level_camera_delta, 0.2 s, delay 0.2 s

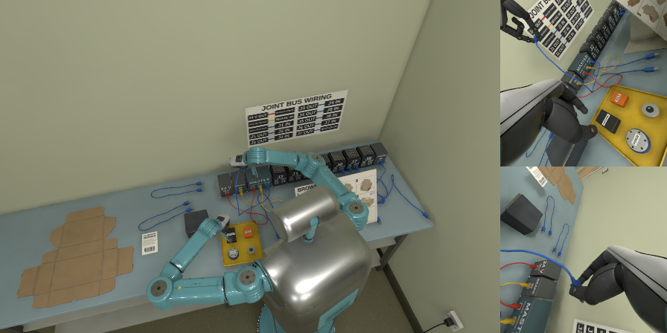R -102 1155 941, 11 90 42, -97 0 25, 3, tips 20 33 125, 16 58 126, 7 45 63. L -178 1299 682, 0 100 0, -25 0 -97, 15, tips 15 -26 124, 15 -68 125, 6 -43 74. Base. Camera 1492, -4 78 63, 100 5 0

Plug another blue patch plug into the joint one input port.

R499500499500500500497t498519493i504481492m500500500 L499500499500500500499t500501500i500501500m500500499 B484469570
